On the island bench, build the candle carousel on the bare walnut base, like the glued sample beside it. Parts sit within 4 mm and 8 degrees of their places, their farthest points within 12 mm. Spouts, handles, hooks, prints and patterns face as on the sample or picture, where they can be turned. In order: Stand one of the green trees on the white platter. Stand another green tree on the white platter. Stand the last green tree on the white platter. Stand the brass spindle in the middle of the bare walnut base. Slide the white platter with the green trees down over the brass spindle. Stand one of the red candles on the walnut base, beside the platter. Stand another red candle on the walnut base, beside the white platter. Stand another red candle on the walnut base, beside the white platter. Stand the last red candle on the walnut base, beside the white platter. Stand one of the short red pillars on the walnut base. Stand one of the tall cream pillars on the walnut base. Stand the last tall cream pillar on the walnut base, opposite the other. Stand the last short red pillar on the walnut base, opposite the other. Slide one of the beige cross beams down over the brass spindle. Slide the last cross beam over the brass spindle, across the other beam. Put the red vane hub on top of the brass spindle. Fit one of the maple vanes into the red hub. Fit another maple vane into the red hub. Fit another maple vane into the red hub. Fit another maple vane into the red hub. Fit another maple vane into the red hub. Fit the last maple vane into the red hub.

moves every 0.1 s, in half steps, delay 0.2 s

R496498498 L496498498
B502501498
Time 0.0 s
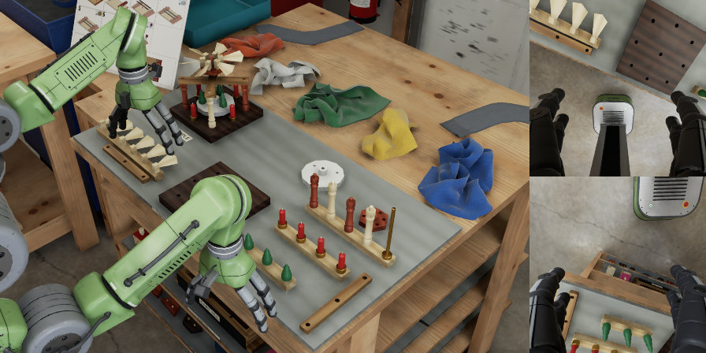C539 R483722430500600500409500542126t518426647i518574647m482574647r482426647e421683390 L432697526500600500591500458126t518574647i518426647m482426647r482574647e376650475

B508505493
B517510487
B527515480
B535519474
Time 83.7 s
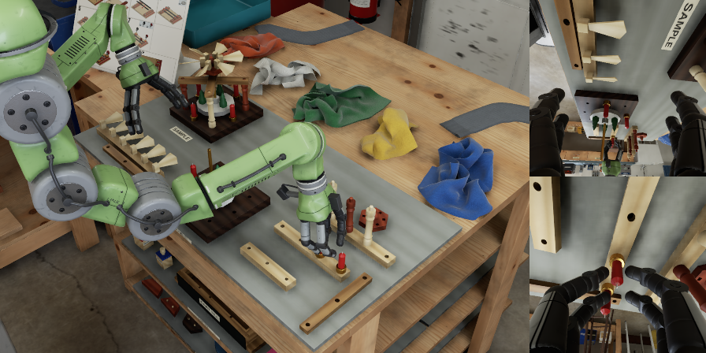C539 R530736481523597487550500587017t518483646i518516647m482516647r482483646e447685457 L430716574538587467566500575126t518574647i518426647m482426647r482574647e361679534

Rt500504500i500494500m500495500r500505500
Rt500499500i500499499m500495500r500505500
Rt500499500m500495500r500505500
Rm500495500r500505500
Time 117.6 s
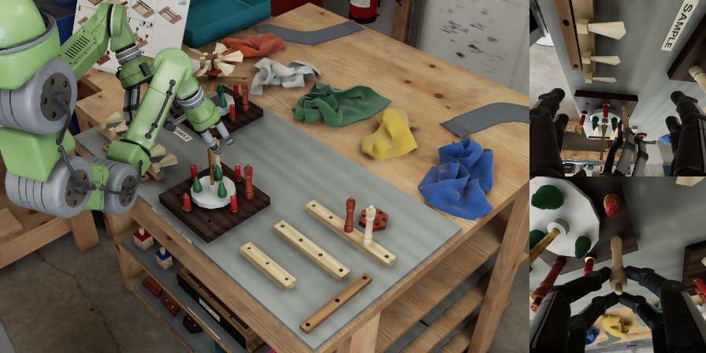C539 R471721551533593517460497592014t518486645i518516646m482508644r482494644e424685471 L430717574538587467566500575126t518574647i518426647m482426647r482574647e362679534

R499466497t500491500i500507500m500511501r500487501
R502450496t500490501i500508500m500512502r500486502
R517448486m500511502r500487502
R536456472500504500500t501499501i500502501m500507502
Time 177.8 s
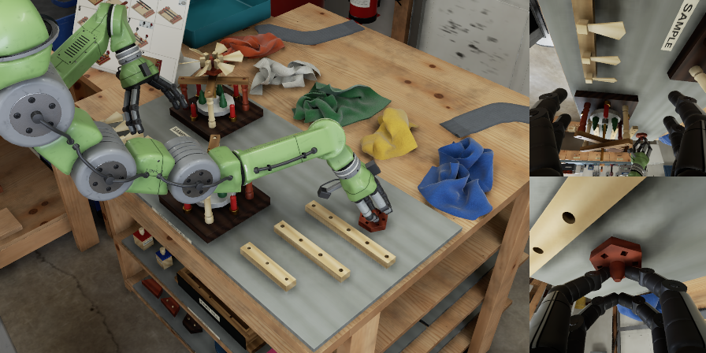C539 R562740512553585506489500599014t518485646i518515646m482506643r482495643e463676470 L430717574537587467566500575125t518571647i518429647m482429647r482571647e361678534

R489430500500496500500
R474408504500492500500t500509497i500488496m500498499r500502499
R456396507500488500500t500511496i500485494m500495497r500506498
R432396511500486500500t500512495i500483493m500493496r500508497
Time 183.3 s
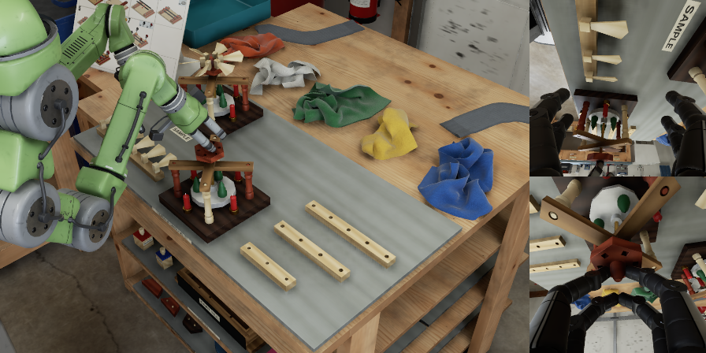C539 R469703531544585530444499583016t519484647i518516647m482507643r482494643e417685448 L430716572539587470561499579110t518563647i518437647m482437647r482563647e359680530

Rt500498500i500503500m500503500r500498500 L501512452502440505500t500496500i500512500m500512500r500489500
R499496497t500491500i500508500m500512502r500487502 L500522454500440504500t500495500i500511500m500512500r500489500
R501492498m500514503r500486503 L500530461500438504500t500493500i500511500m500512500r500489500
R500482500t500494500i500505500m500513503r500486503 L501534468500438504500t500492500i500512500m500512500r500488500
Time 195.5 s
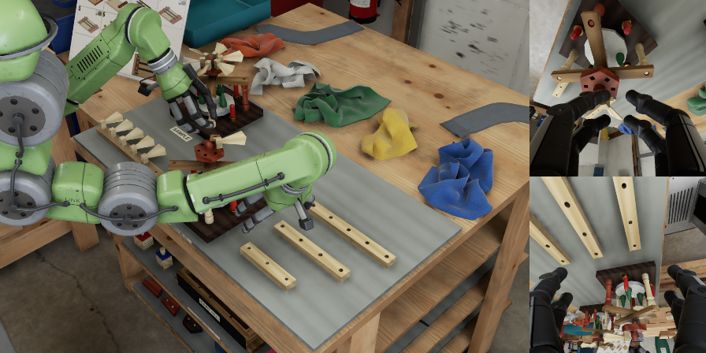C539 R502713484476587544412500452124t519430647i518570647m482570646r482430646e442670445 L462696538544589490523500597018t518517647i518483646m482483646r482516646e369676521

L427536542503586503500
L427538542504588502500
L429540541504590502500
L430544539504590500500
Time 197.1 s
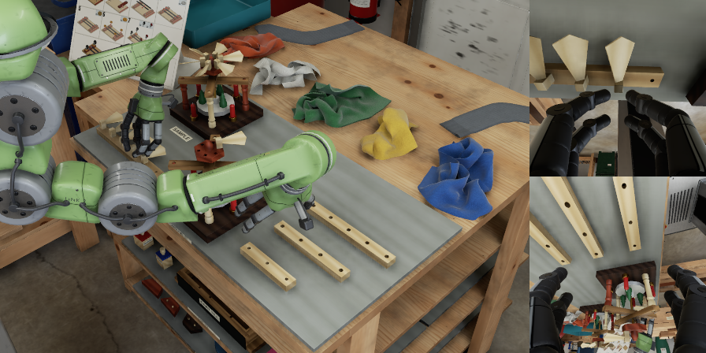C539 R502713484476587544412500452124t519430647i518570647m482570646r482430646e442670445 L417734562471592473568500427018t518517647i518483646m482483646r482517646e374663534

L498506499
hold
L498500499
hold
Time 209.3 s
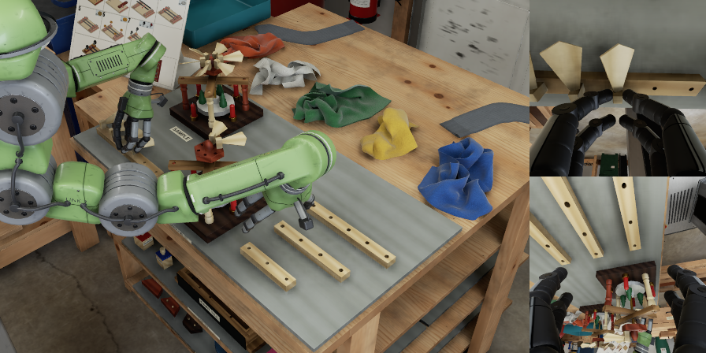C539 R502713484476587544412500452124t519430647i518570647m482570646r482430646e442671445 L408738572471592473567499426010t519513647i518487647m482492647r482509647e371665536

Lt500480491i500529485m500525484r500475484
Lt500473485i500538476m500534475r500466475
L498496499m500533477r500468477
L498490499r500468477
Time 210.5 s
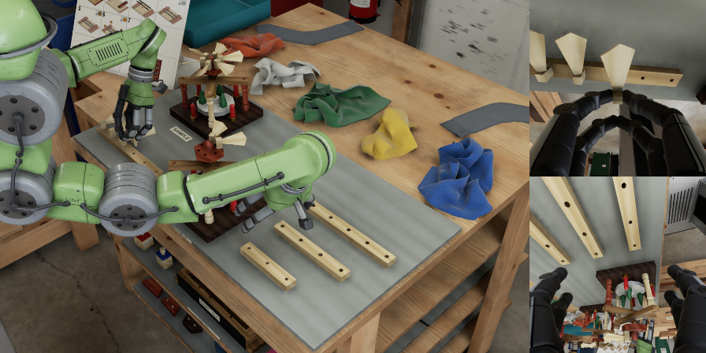C539 R502713484476587544412500452124t519430647i518570647m482570646r482430646e442671445 L414725570476592470578500437005t518510646i518489646m482495645r482504645e373659538

L591438453500434500500e524494500
L591440446500434500500e523492493
L588442440500436500500e519494487
L585444437501434498500
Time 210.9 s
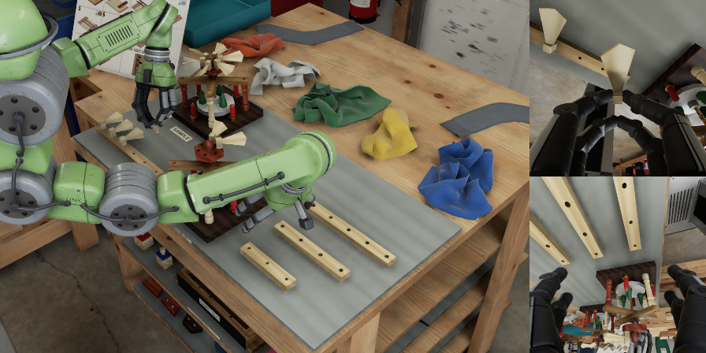C539 R502713484476587544412500452124t519430647i518570647m482570646r482430646e442671445 L431713564489592463596501473005t518510646i518489646m482495645r482504645e377657538

Re500492500 L583448431501434498500e506518487
L578450427500434500500
L568456425498434499500
L552464427498434499500
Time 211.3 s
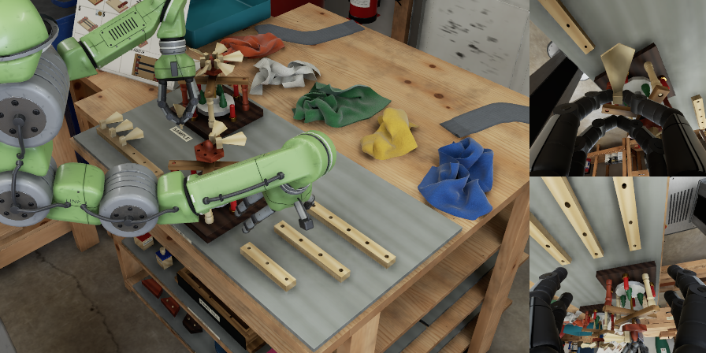C539 R502713484476587544412500452124t519430647i518570647m482570646r482430646e442671445 L450702551507593463598501519005t518510646i518489646m482495645r482504645e381658534

L535476435500442500500
L519488443500458500500
L507504459498476499500
L501512483498490499500
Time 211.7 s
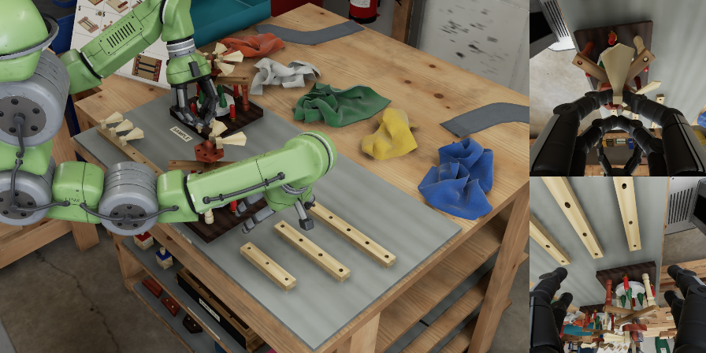C539 R502713484476587544412500452124t519430647i518570647m482570646r482430646e442670445 L463695536522593470580501560005t518510646i518489646m482495645r482504645e383664528

L496514498
L497506501
hold
hold
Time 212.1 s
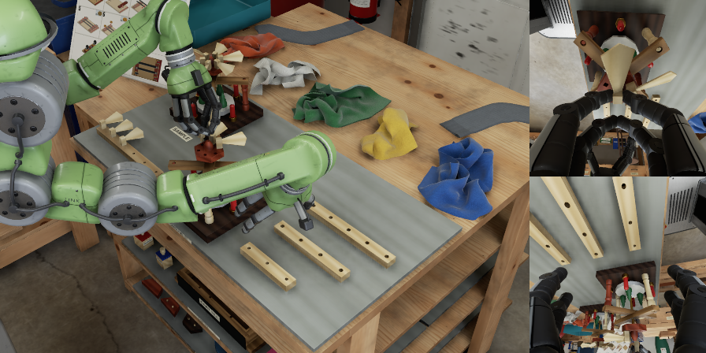C539 R502713484476587544412500452124t519430647i518570647m482570646r482430646e442670445 L464696531525593472573501568005t518510646i518489646m482495645r482504645e381668525

hold
L496500500501500498500
L496502500500500496500
L495506502
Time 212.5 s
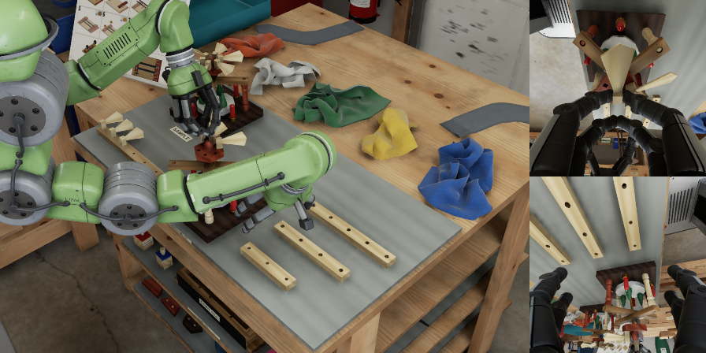C539 R502713484476587544412500452124t519430647i518570647m482570646r482430646e442670445 L464697531525593472573501568005t518510646i518489646m482495645r482504645e381668525

L496506500
L497508501
L498510499
L497510501
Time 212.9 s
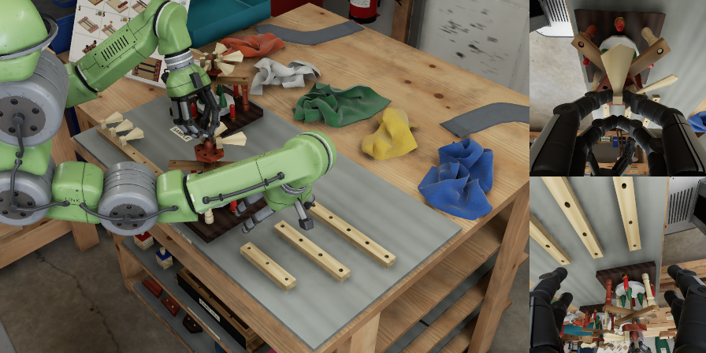C539 R502713484476587544412500452124t519430647i518570647m482570646r482430646e442670445 L464698531526592472573500568005t518510646i518489646m482495645r482504645e380670525

L496510498
L496510498
L496510498
L496512500
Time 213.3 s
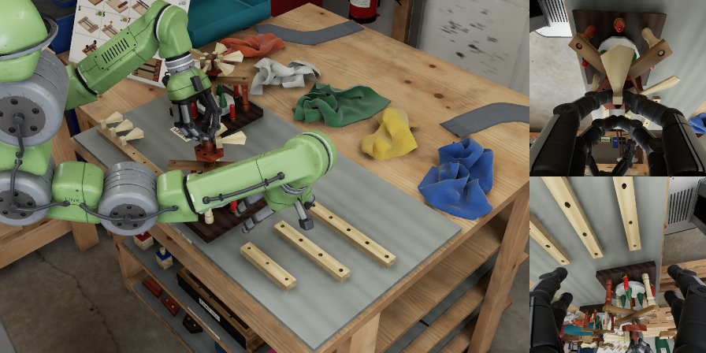C539 R502713484476587544412500452124t519430647i518570647m482570646r482430646e442670445 L464700531526592472573500568005t518510646i518489646m482495645r482504645e380671525

L498514499
L498516499
L496516498
L496512498
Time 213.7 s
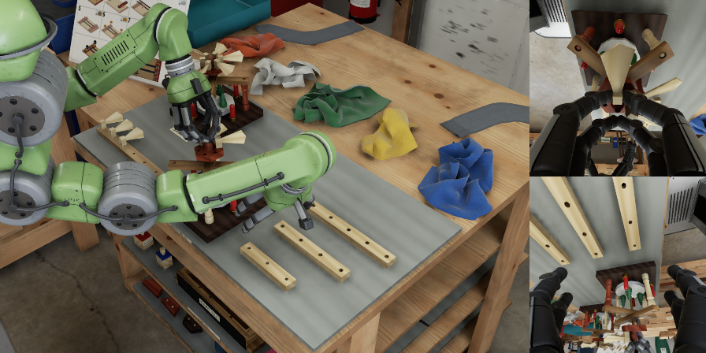C539 R502713484476587544412500452124t519430647i518570647m482570646r482430646e442670445 L464702531527592472573500568005t518510645i518489646m482495645r482504645e380671525

L496506498
L498502499
L498498499
hold
L496498498
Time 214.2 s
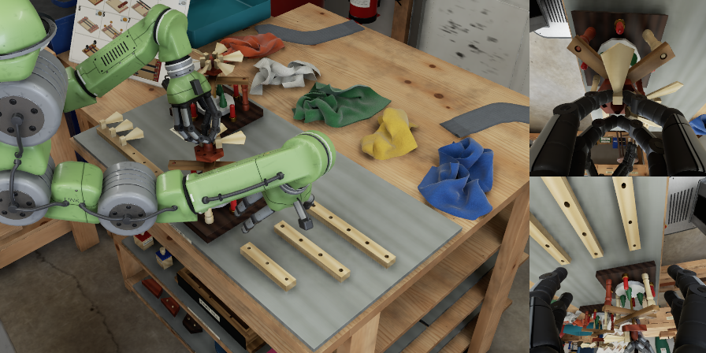C539 R502713484476587544412500452124t519430647i518570647m482570646r482430646e442670445 L464702531526592472573500568005t518510645i518489646m482495645r482504645e380672525

hold
hold
hold
Re502498501 L499498497505502502500t500486493i500522489m500520489r500481489e513506499
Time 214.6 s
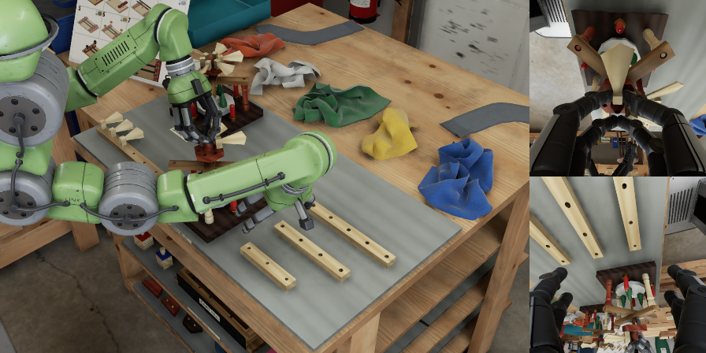C539 R502713484476587544412500452124t519430647i518570647m482570646r482430646e442670445 L464702531526592472573500568005t518510645i518489646m482495645r482504645e380672525

L500498496510502507500t500499499i500502499m500502499r500498499e517498496
L502498496508502506500t500501500i500499500m500499500r500501500
L498496499t500501500i500499500m500498500r500501500
L496494500t500501500i500499500m500499500r500501500
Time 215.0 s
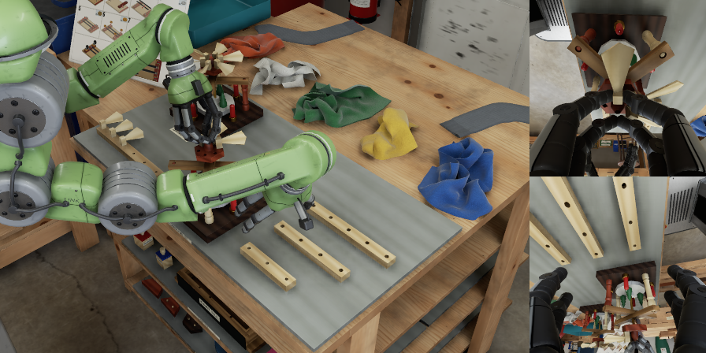C539 R502713484476587544412500452124t519430647i518570647m482570646r482430646e442670445 L464702531524594475574499568006t518511646i518489646m482495645r482505645e381672524

L495488502t500502500i500498500m500498500r500502500
L494480504t500505500i500496500m500493500r500508500
L495474507t500505500m500492500r500508500
L501472527500508500500i500498500m500493501r500507501
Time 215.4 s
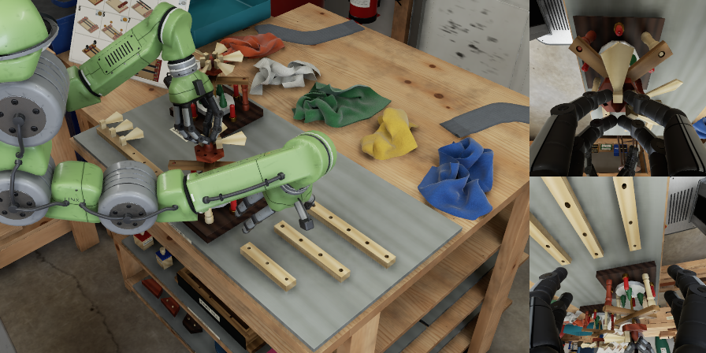C539 R502713484476587544412500452124t519430647i518570647m482570646r482430646e442670445 L464700531523594476574499567011t518513646i518486647m482492646r482508646e382671524

L508474552500518500500t500500501r500504501
L497490582498532499500m500498501
L476510603498546499500r500502500
L451528607498554499500m500499500
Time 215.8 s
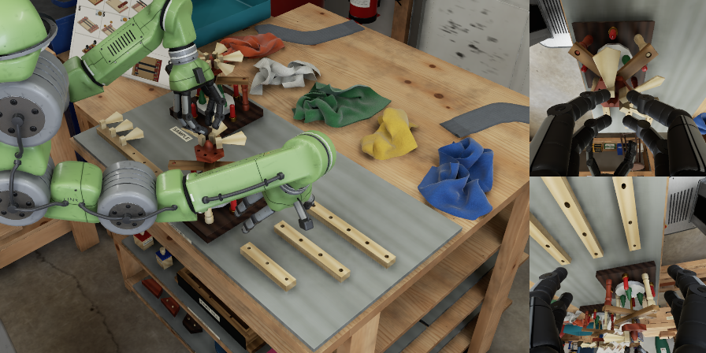C539 R502713484476587544412500452124t519430647i518570647m482570646r482430646e442670445 L465695536521594475578499563019t518518646i518483647m482485646r482515646e385666527

L432536601499558497500
L419540589499558497500
L412542577498558499500
L404546569500558500500
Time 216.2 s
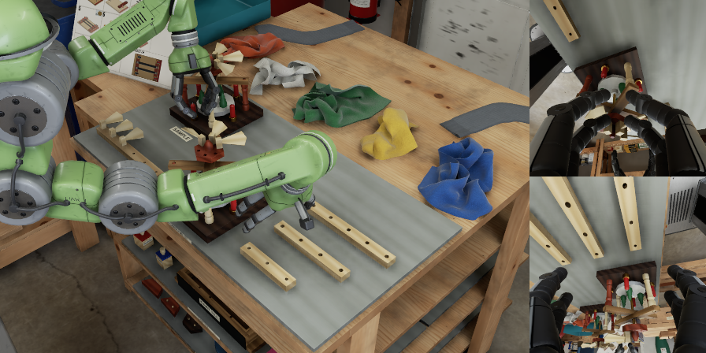C539 R503713484476587544412500452124t519430647i518570647m482570646r482430646e442670445 L457700557511594467595500531018t518517647i518483647m482484647r482517646e385659538

L401548561500558500500
L398550553500558500500e476494516
L395552545499558502500e474510510
L392554538499558502500e471520502
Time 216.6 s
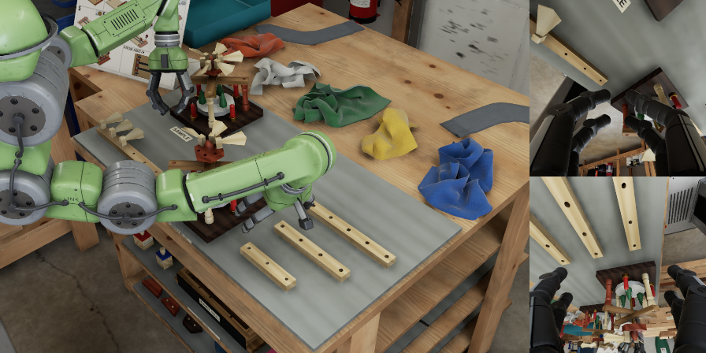C539 R502713484476587544412500452124t519430647i518570647m482570646r482430646e442670445 L437710572497593464600499491018t518517647i518483647m482483647r482517646e381654543

L394554528499558502500e468522493
L401554517499558502500e469522486
Re502508501 L413554510499556502500
L431554502501542503500
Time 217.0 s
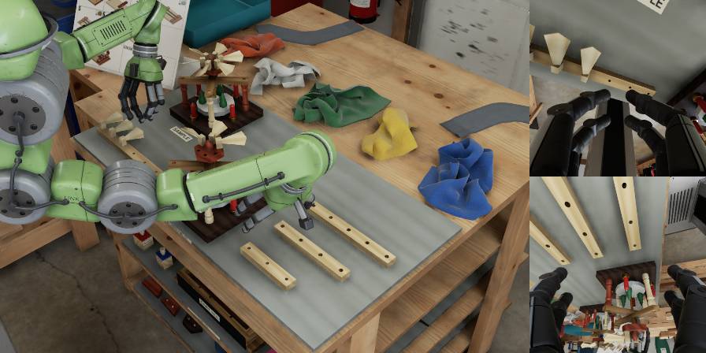C539 R502713484476587544412500452124t519430647i518570647m482570646r482430646e442669445 L412722581481592467585499447018t518517647i518483647m482483647r482517646e372658543

L452554499501526503500
L477542498502512501500
L491534500
L498522499500502500500
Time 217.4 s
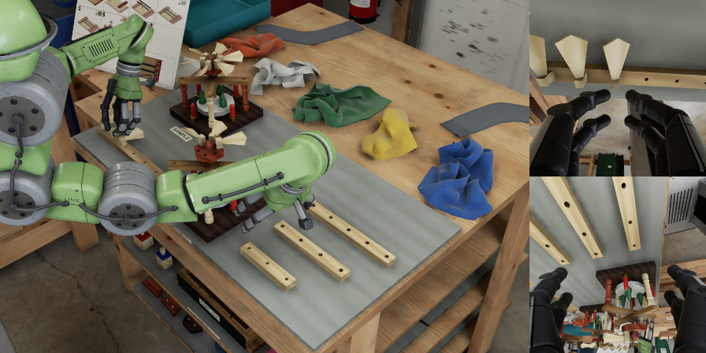C539 R502713484476587544412500452124t519430647i518570647m482570646r482430646e442670445 L400732581472592473569500428018t518517647i518483647m482483647r482517646e368662540

L498514499
L498506499
hold
hold
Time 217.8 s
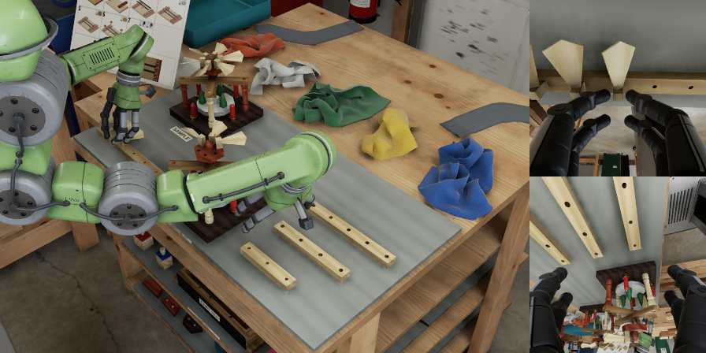C539 R502713484476587544412500452124t519430647i518570647m482570646r482430646e442670445 L399738581471592473567500426018t518517647i518483647m482483647r482517646e368665540

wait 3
L501500498
hold
L501500498
hold
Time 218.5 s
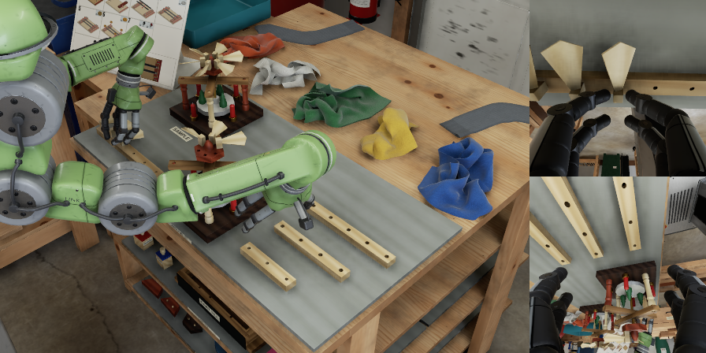C539 R502713484476587544412500452124t519430647i518570647m482570646r482430646e442670445 L399738581471592473567500426018t518517647i518483647m482483647r482517646e368665540

hold
L498498499
Lt500494500i500506500m500505500r500496500
L496498500
Lt500494500m500505500r500496500
L496498500t500496500m500505500r500495500
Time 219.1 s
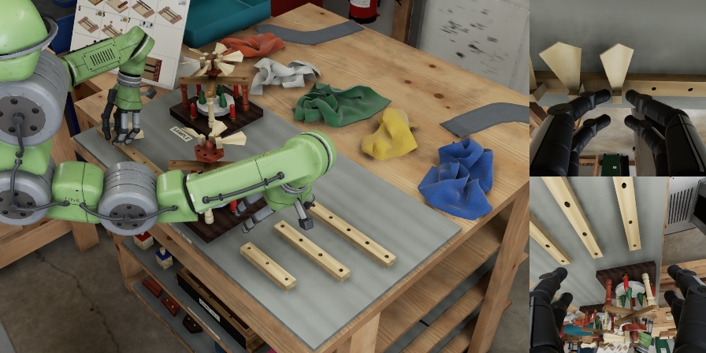C539 R502713484476587544412500452124t519430647i518570647m482570646r482430646e442670445 L400738581471592474567500426016t518516647i518484647m482484647r482517646e369665540

Lt500499499i500501499m500505500
Lm500505500r500495500
Lm500506500r500495500
L498498499r500495500
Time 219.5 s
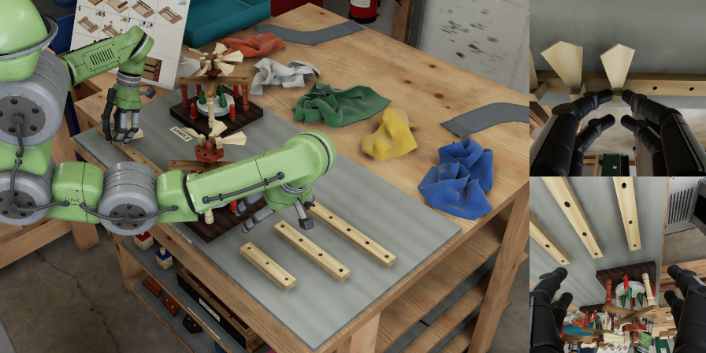C539 R502713484476587544412500452124t519430647i518570647m482570646r482430646e442670445 L399738581471592474567500426009t518512648i518486648m482490647r482511646e368665540

Lr500495500
Lt500490496i500515494m500513493r500487494
Lt500481490i500528485m500527483r500475484
Lt500473484i500537476m500536473r500466474
